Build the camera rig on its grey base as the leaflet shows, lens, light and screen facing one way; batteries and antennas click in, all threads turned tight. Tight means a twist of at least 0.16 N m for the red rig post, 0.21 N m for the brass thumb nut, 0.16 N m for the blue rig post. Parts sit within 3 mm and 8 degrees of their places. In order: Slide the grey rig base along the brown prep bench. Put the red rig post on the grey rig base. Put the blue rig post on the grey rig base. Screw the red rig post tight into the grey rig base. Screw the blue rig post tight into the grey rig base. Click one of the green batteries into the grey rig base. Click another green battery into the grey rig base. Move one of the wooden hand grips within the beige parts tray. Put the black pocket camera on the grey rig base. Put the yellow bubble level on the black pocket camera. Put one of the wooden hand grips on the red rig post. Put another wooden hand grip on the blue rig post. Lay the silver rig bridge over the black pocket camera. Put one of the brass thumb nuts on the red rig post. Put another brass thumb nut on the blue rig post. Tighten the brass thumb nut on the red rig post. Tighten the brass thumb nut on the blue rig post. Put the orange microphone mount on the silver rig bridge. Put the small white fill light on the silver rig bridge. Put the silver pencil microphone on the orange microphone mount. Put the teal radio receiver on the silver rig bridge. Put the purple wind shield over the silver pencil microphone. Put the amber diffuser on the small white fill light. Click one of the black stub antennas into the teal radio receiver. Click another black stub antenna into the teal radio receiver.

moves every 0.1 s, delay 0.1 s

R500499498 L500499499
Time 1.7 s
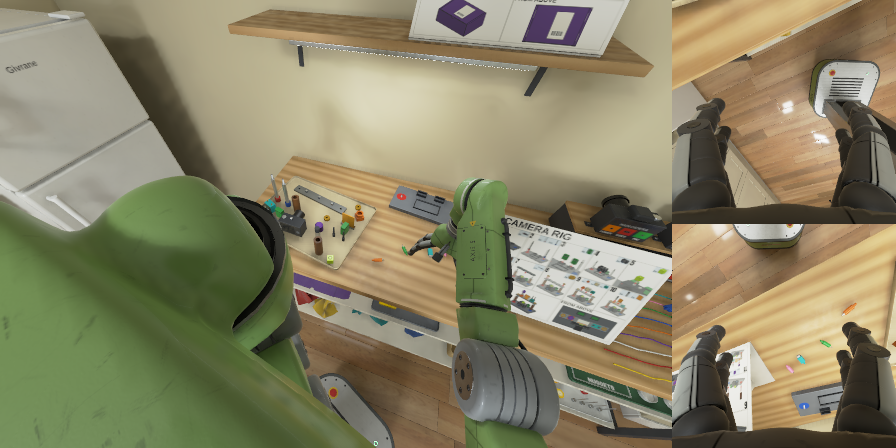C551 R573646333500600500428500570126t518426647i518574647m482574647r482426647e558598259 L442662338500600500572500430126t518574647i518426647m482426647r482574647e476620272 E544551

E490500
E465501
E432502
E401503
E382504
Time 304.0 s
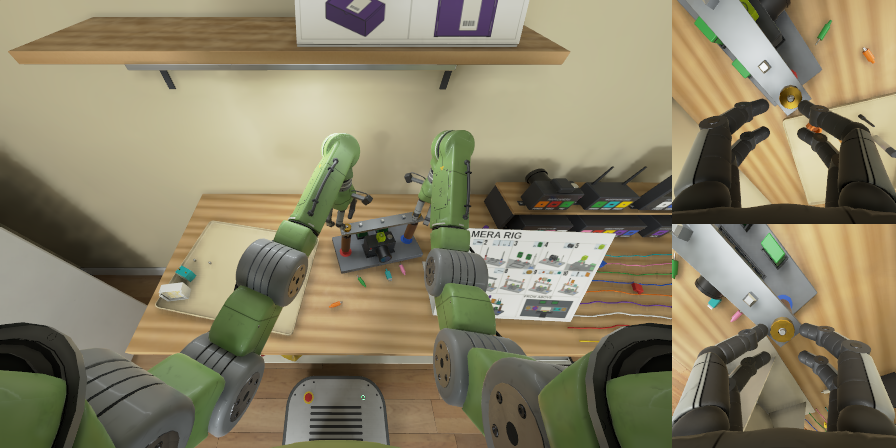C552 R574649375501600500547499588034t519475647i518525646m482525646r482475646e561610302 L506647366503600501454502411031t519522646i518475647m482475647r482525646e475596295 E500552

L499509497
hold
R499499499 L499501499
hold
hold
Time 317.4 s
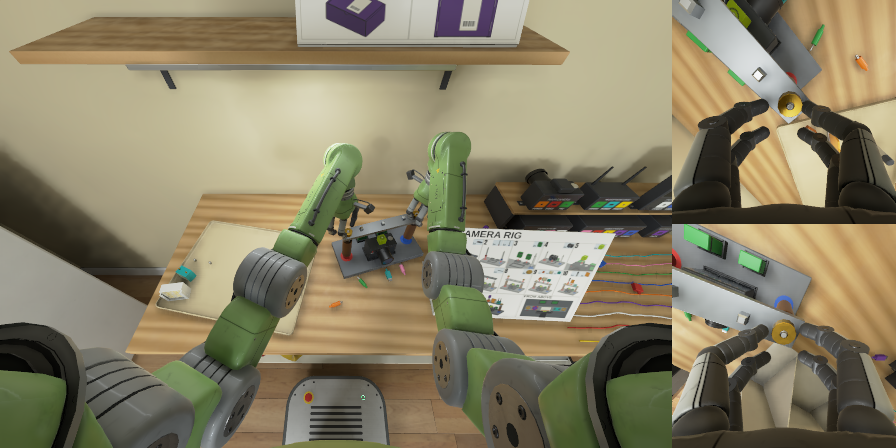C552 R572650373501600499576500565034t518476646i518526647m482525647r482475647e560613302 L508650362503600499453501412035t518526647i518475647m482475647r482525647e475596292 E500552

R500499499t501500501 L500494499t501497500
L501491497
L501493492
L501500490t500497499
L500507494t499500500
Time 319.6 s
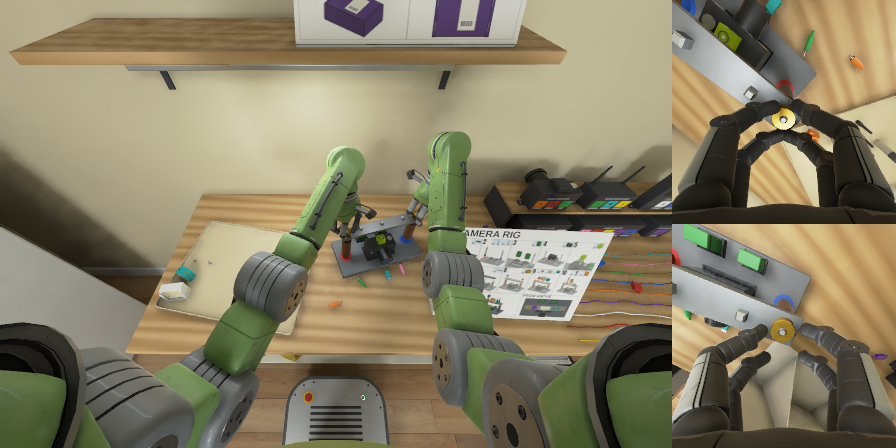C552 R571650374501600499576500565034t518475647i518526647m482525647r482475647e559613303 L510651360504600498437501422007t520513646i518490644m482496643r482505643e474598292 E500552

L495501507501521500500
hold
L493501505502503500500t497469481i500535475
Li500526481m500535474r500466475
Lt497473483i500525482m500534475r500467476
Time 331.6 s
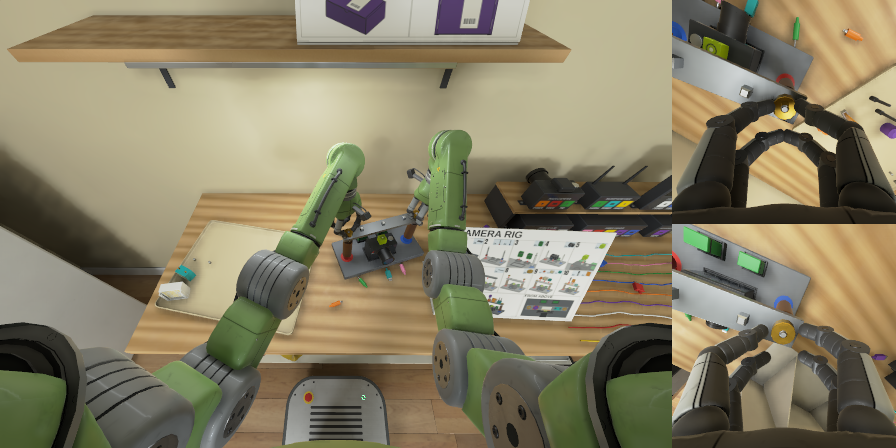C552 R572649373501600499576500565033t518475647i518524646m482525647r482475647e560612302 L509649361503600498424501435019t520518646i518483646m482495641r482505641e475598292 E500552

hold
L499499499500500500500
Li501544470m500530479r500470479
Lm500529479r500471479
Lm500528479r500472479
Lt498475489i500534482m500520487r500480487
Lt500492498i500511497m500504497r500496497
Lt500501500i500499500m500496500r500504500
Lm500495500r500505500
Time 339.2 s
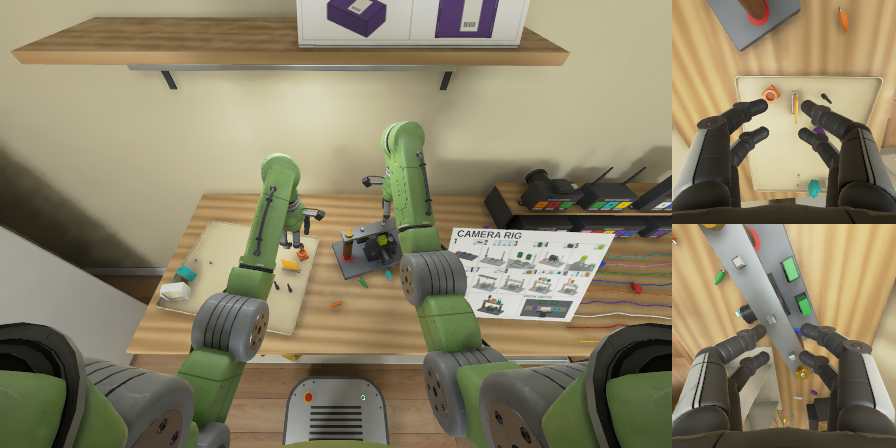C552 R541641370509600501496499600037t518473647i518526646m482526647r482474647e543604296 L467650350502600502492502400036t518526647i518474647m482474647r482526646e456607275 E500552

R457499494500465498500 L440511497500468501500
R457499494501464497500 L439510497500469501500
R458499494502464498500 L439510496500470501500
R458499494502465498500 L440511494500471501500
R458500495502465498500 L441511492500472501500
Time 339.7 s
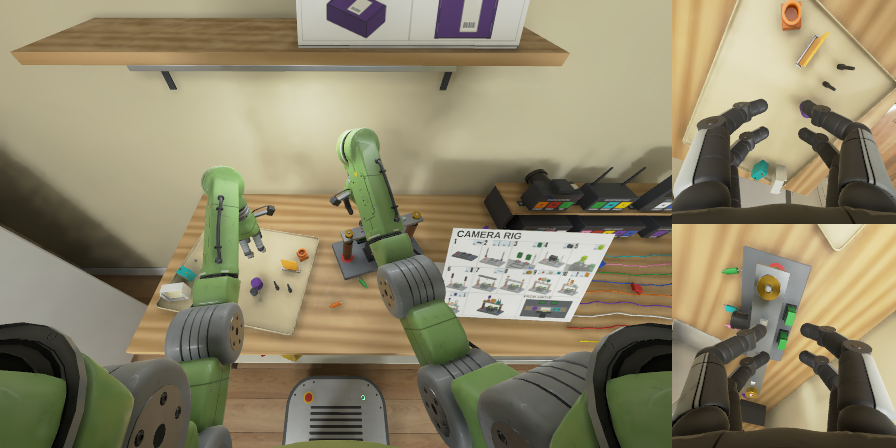C552 R517641368511599510434500575037t518473647i518526646m482526647r482474647e534605292 L433656349501600501549501413036t518526647i518474647m482474647r482526646e446608273 E500552

R459506495502464499500 L441510489500472501500
R459513495503464500500 L442510487500472501500
R460525494503465500500e491497487 L443510484500472501500e480512503
R461535494503465500500e493498487 L444509481500472501500
R461541494503466501500 L445510477500471501500
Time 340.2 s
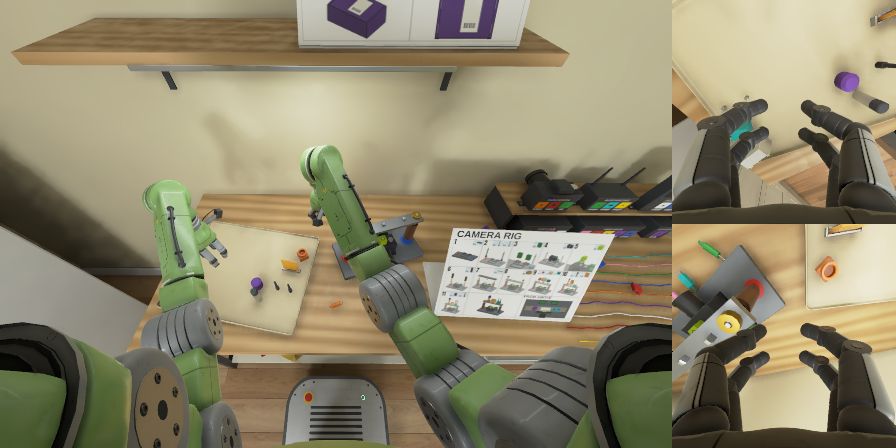C552 R491652366502598520400500509037t518473647i518526646m482526647r482474647e527607287 L398664341501600501589500455036t518526647i518474647m482474647r482526646e436612274 E500552

R462543495503466501500 L447511473500471501500
R463540496504467501500 L453509467500471501500
R466538496503470502500 L462509462499471501500
R475529496502477502500 L474507467499477501500
R484519497502484502500 L485504476500485501500
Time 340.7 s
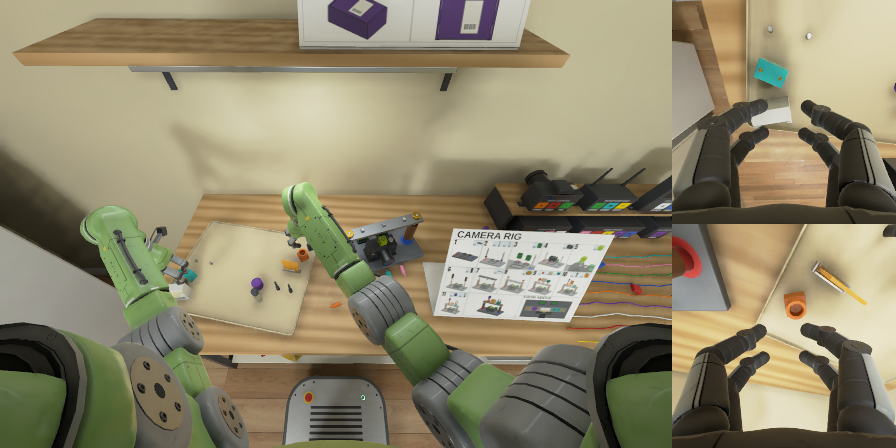C552 R472673364489597522412500453037t518473647i518526646m482526647r482474647e523614286 L374669324500600500600500507036t518526647i518474647m482474647r482526646e429613269 E500552

R494510498501492501500 L494501487500492501500
R500503499501498501500
hold
hold
hold
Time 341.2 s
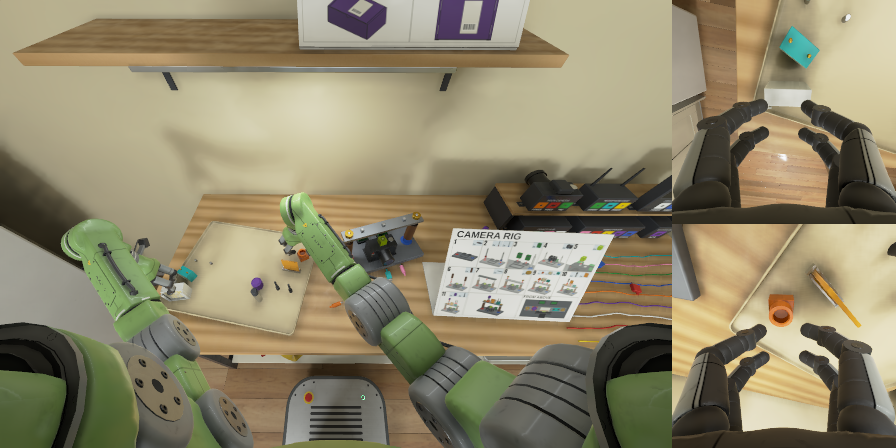C552 R469676364486596522415500447037t518473647i518526646m482526647r482474647e522615286 L372669321500600500599500514036t518526647i518474647m482474647r482526646e428613267 E500552

hold
R502499499
R503499500 L502498499
R503499500
L502499499
hold
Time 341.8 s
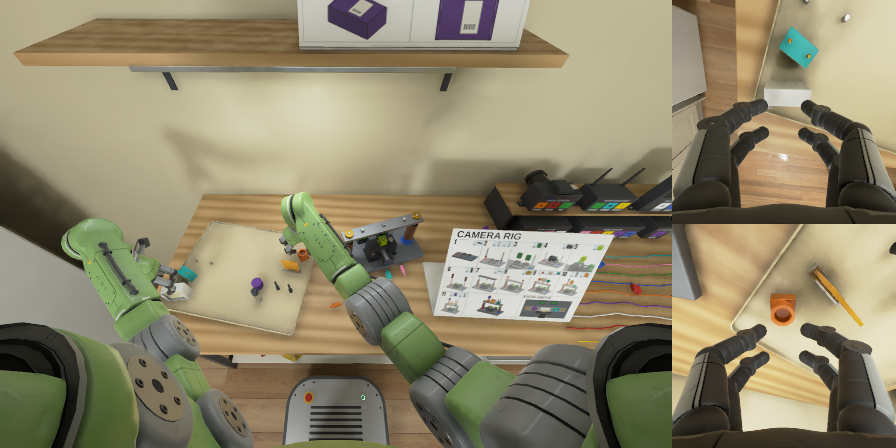C552 R470676364486596522415500447037t518473647i518526646m482526647r482474647e523615286 L373669321500600500599500513036t518526647i518474647m482474647r482526646e428613267 E500552

hold
R501513498500501500500t500497500i500503500m500503500r500497500 L503505498t500504500i500496500m500496500r500504501
R502527499500503500500 L504510497t500509500i500491500m500491500r500509501
R502527499500503500500t500498500 L504507498t500514500i500486500m500486500r500514501
R501520499500502500500 L502501499t500516500i500484500m500484500r500516500
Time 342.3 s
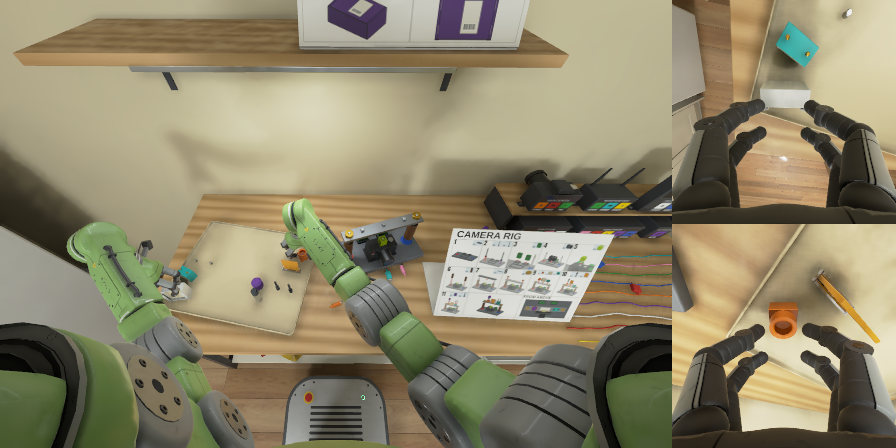C552 R470686364487597522414500450042t518471647i518529646m482529647r482471647e522618286 L374672320500600500599500514057t518537647i518464647m482464647r482536647e429615267 E500552

R501512498
hold
hold
hold
hold
L501500499
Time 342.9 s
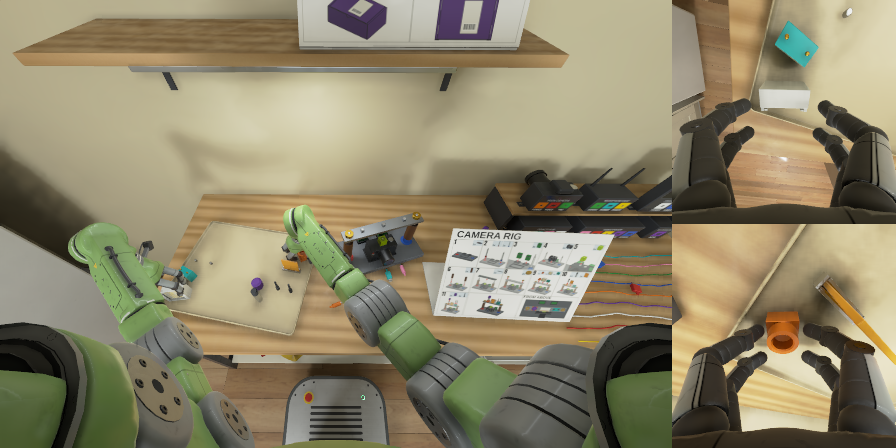C552 R470688364487597522413500450042t518471647i518529646m482529647r482471647e522619287 L374672320500600500599500513074t518545647i518455647m482455647r482545647e429615267 E500552

L501507499
L501513499
L501517499
L501516499
L501510499
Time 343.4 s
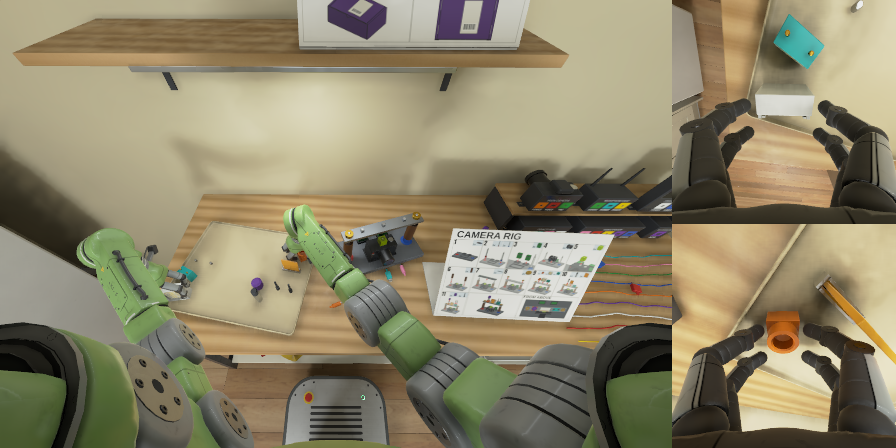C552 R470688364487597522413500450042t518471647i518529646m482529647r482471647e522619286 L374680320500600500599500513074t518545647i518455647m482455647r482545647e429617267 E500552

hold
hold
hold
R502500500t500503500i500498500m500497500r500503500 Lt500498500i500503500m500503500r500497500
Rt500508500i500492500m500491500r500508500 L501500499t500492500i500508500m500508500r500492500
Rt500512500i500489500m500488500r500512500 Lt500488500i500512500m500512500r500488500
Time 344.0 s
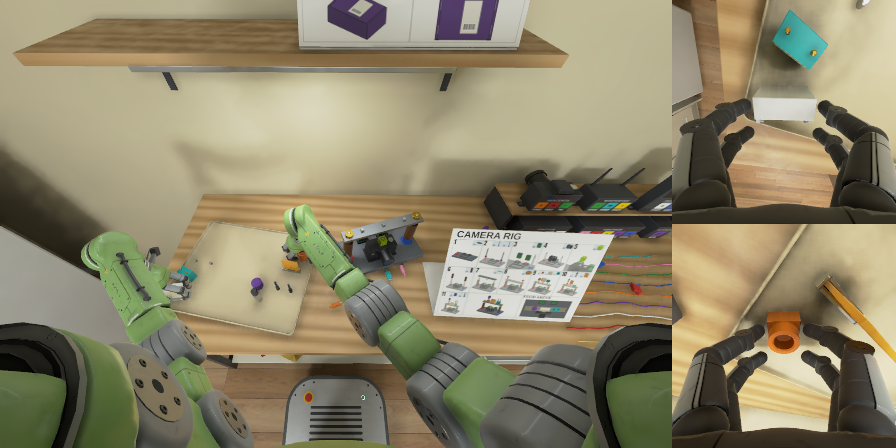C552 R471688364487597522413500450034t518476647i518526646m482525647r482475647e522619287 L374681320500600500599500513066t518541647i518459647m482459647r482541647e429618266 E500552

Rt500512500i500489500m500488500r500512500 Lt500488500i500512500m500512500r500488500
Rt500505498i500493498m500493498r500507498 Lt500495499i500509499m500508499r500492499
R501500499t500517492i500473488m500478489r500522489 Lt500482495i500529492m500524493r500476493
Rt500528484i500457475m500465477r500535478 Lt500469490i500547482m500539484r500461484
R501495499t500533482i500454472m500465476r500535476 L501496499t500464487i500551478m500539481r500461481
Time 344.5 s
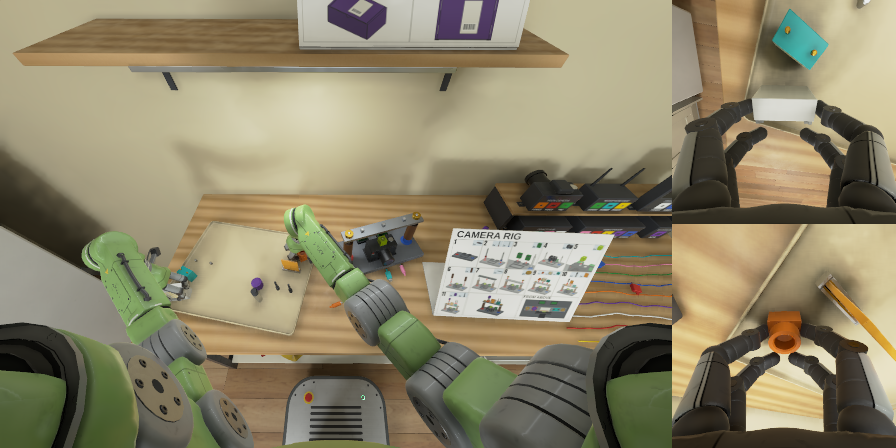C552 R471688364487597522413500450028t518479646i518523646m482505640r482494640e522619287 L374681320500600500599500513060t518538646i518462646m482485641r482515641e429618266 E500552

R504475499500498500500t500535481i500453471m500471481r500528481 L501483499t500458485i500555475m500529485r500471485
R508453499500495500500t500534482m500472482r500528482 L502471499t500461487i500552478m500515494r500485494
R520447497500486500500 L502471498t500465489i500549482m500510497r500489497
R532451496500476500500 L501479498t500469491i500544485m500506498r500493498
R538454497500471500500 L501489499t500472493i500539488m500503499r500497499
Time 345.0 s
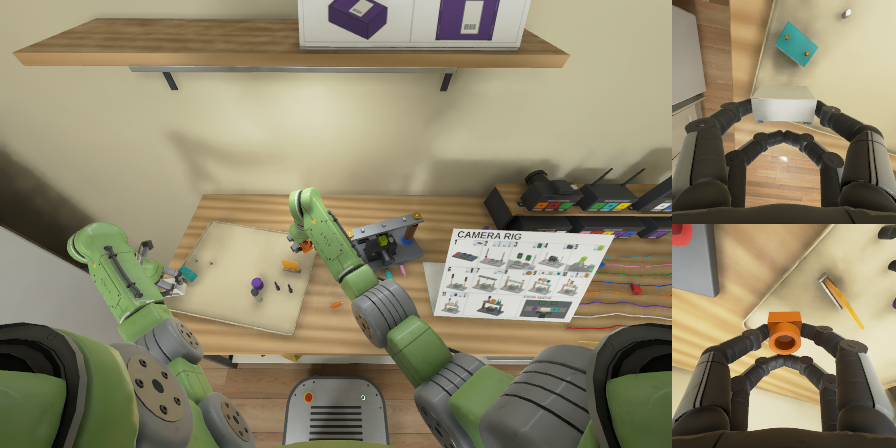C552 R480665364482596519429500429027t518480646i518523646m482505640r482495640e528615285 L374669320499600500599501513059t518537646i518462646m482494639r482506639e430613267 E500552

R539455497499470500500 Lt500476495i500535491m500499501r500502501
R538456497499469500500 Lt500479496i500531493m500496502r500504502
R539457497499468499500 Lt500480496i500529494m500495502r500505502
R542463496500467499500 Li500528494m500495502r500505502
R544472496500466500500 Li500529494m500497501r500503501
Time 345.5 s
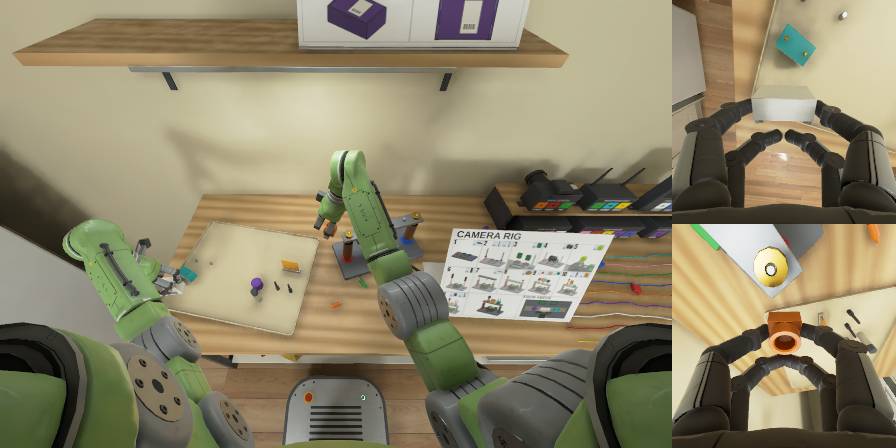C552 R502643362474597506481501402027t518480646i518523646m482505640r482495640e538604286 L374669320500600500599500513060t518537647i518461647m482489642r482511642e429613267 E500552

R545487496499465500500 Lt500478495i500531492m500501499r500499499
R543499496499466500500 Lt500477495i500534491m500504498r500496498
R535504497500472500500e511491507 Lt500476495i500535491m500505498r500495498
R525503498500480499500e507496506 Lt500475494i500536490m500504498r500496498
R514502498500489499500 Lt500476495i500535491m500502500
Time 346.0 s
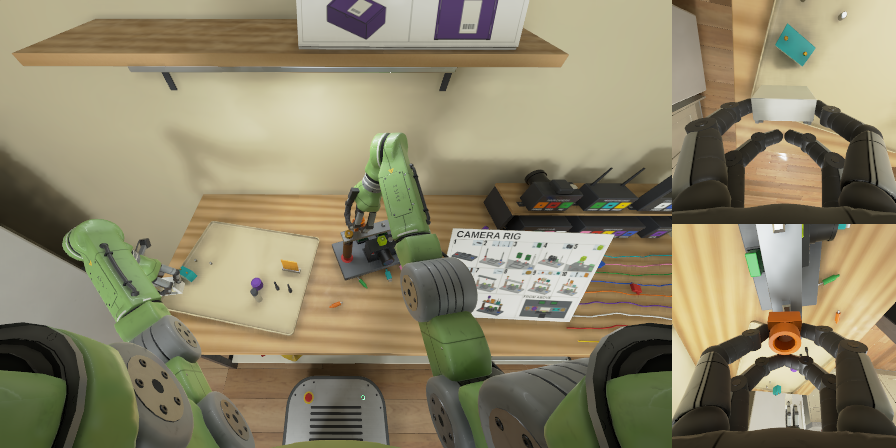C552 R519643360475597492531500405027t518480646i518523646m482505640r482495640e545597290 L373669320500600500599500513060t518537647i518461647m482493640r482507640e429613266 E500552

Lt500477495i500533492m500499501r500501501
Lt500478495i500532492m500498501r500503501
Lt500479496i500531493m500497501r500503502
Lt500480496i500529493m500496501r500504501
R502502499 Li500529494r500503501
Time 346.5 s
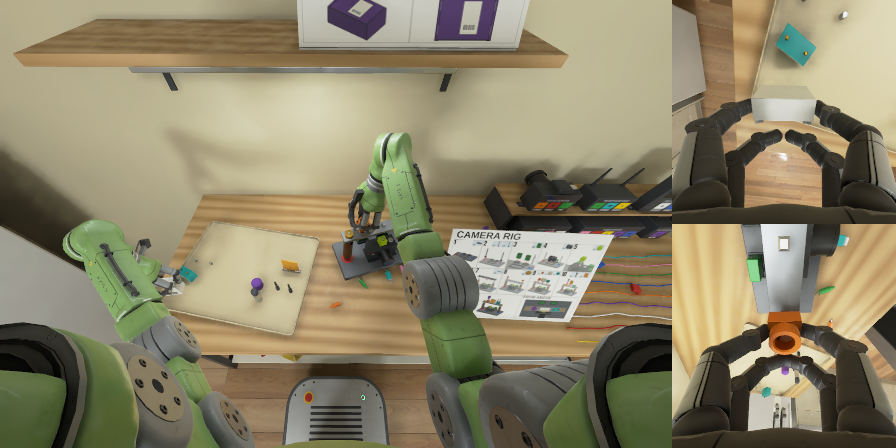C552 R520643360475597492532500405027t518480646i518523646m482505640r482495640e546596290 L373669320500600500599500513060t518537647i518461647m482490641r482510641e429613267 E500552

R502504499500501500500
R501505498 Lt500478495i500532492m500502499r500498499
R501505498 Lt500475494i500536490m500506498r500494498
R501505498 Lt500474494i500538489m500507497r500493497
R501505499 Lt500475494i500537490m500505498
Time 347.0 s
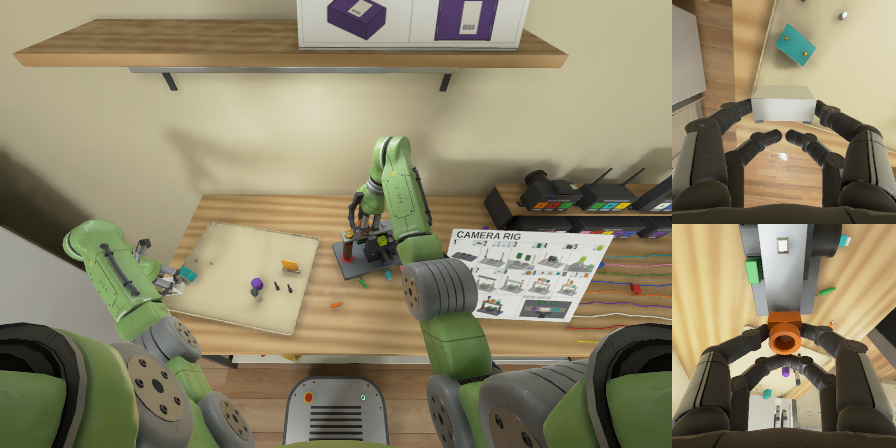C552 R520646360476597492531500405027t518480646i518523646m482505640r482495640e546598289 L373669320500600500599500513060t518537647i518461647m482493640r482507640e429613267 E500552

R501505499 Lt500477494i500534491m500500501r500499500
R501505499 Lt500479495i500532492m500497501r500503501
R501505499 Lt500480496i500530493m500496502r500505502
R501505499 Lt500482496i500528494m500494502r500506502
hold
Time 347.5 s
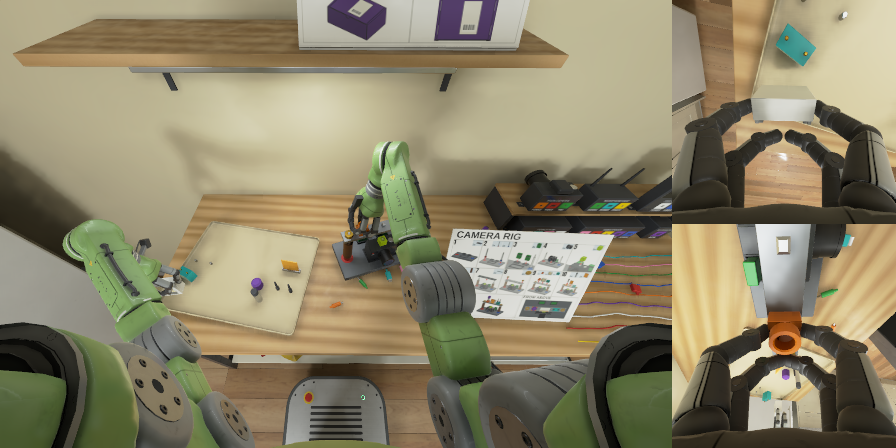C552 R520649360475597492531500405027t518480646i518523646m482505640r482495640e546600289 L373669320500600500599500513060t518537647i518461647m482489642r482512642e429613267 E500552

Lt500480496i500529493m500499500r500501500
Lt500477495i500535491m500505498r500495498
Lt500474493i500538489m500509496r500491496
Rt500528487i500460479m500477486r500523486 L502498501501501500500i500539489
Rt500511496i500483494m500490495r500510495 L508494511501514500500t500475494i500536490m500503499r500497499
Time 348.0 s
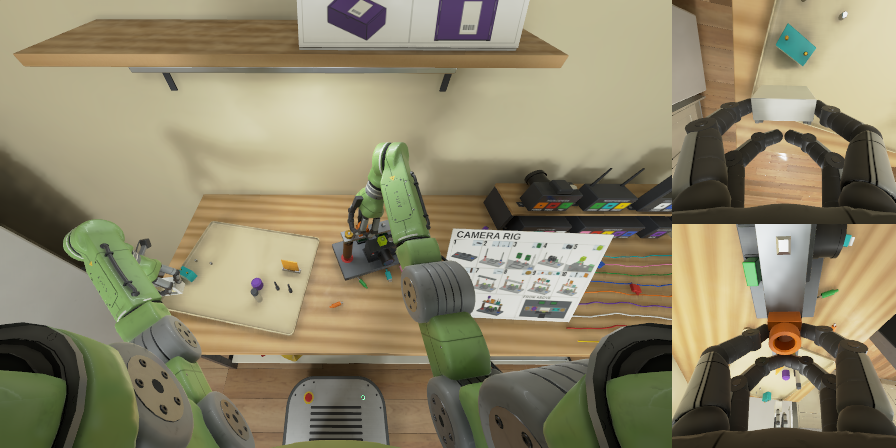C552 R520649360476597492531500405027t518480646i518523646m482505641r482495641e546600290 L374669321500600500599500510060t518537647i518461647m482493640r482507639e429613267 E500552

Rt500499500i500500501m500500501r500500501 L515490523500529500500t500477495i500534491m500499501r500502501e499500513
R502500499t500499500i500501500m500501500r500499500e500501501 L520488529500536500500t500479496i500532493m500497502r500504502e500500516
Rt500499500i500501500m500501500r500499500e500497500 L523488528500537500500t500480496i500530493m500496502r500504502e502498515
R501499499t500499500i500502500m500501499r500499499e500496500 L528487524500537500500t500481496i500529494m500495502r500504502e506499512
R501499498t500495500i500504500m500506501r500494501 L533488519500536500500i500528494r500503501
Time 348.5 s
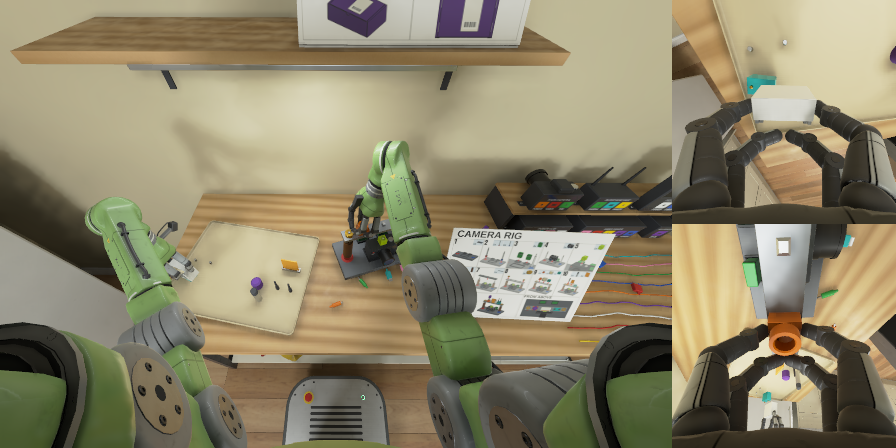C552 R520648360476597492531500405033t518477646i518526646m482507642r482492642e546598289 L384663334500600500587500451060t518537647i518461647m482490642r482511642e431612273 E500552

Rt500491500i500508500m500516503r500484503 L536489516500536500500i500529493m500499500r500501500
R502497499t500494500i500506500m500518504r500482504 L537488514501537500500t500479496i500531493m500501499r500499500
R509482501500502500500t500498500i500502500m500515504r500485504 L538488513500537499500t500477495i500533491m500504498r500496498
R520467504500504500500i500498500m500509502r500491502e507485506 L539489513500536499500i500534491m500505498r500495498e505496505
R535474508500507500500m500505501r500495501 L541489511500536500500m500503498r500497498
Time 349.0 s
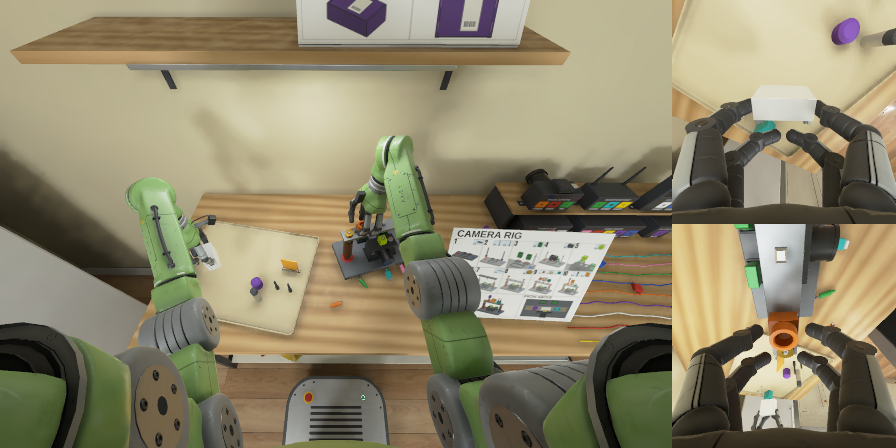C552 R526639362475597493527500404044t518471646i518531647m482527646r482473646e547595290 L407657344500600500528500404060t518537647i518461647m482492640r482508640e438611275 E500552

R549492512500511500500 L542488509500537500500t500478495i500533492m500501500r500500501
R556502513500512500500 L542488508500537499500t500479495i500531492m500498501r500502501
R557504514500512500500 L543488507500536499500i500530493m500497502r500503502
R556504514500512500500m500501500 L542488505500536500500t500480496m500497501r500503501
R555503513501512499500 L541488504500537500500i500529493
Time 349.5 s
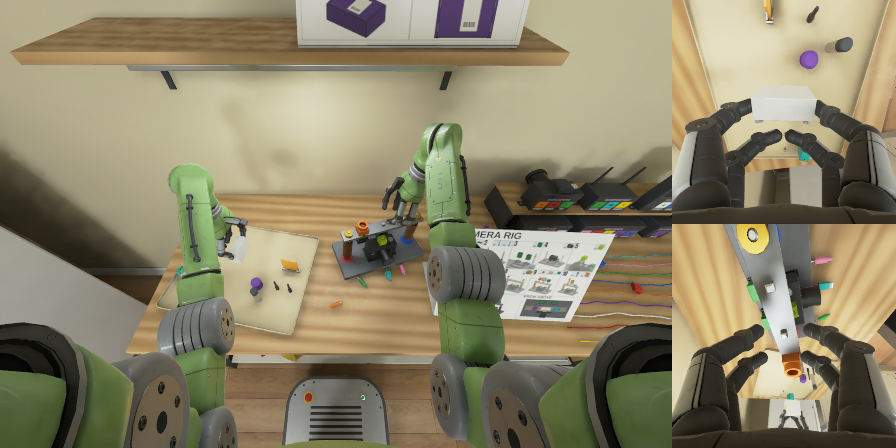C552 R552640369474596498507499400043t518471646i518530647m482528646r482472646e559594295 L427651348499600501465500406060t518537647i518461647m482490641r482510642e445610275 E500552

R552503512501512499500 L541489503500536499500
R549503512501511499500 L541489503500536499500i500530493
R539502510501509499500 L540489502500537499500t500479495i500532492m500501499r500498499
R526501506500506500500 L539489501500537499500t500478495i500533492m500503499r500497499
R513500502500503500500 L539489499500536500500t500477495
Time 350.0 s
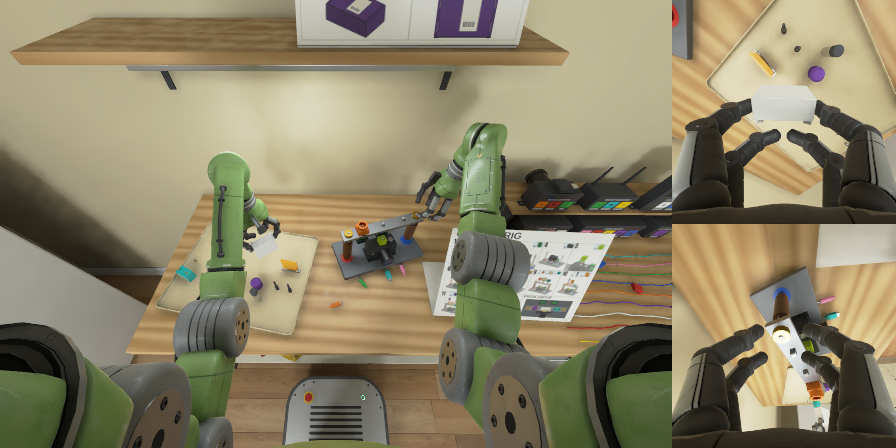C552 R576642375474596502489500401043t518471646i518530647m482529646r482471646e569593300 L450645350500600501412500452060t518537647i518461647m482490641r482510641e452608276 E500552

L538489498500536500500r500498499
L536490497500536499500t500478495i500532492m500500501
R499498498 L535490496500537499500t500479495i500531492m500498500r500501500
L535490495500537500500t500480496i500530493m500497501r500503501
L535490496500537500500i500529493
